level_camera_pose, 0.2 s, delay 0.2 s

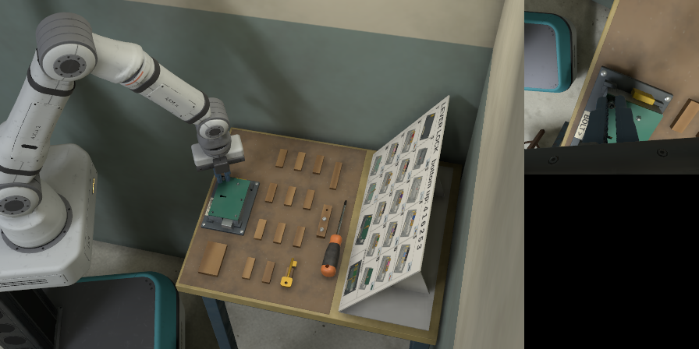R -214 1494 999, -1 100 0, 98 1 22, 8. Base. Camera 1544, -7 83 55, 100 8 0
R446873500499600500598501522008 B500500500

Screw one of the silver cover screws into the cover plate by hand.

R446873500499600500578501437005
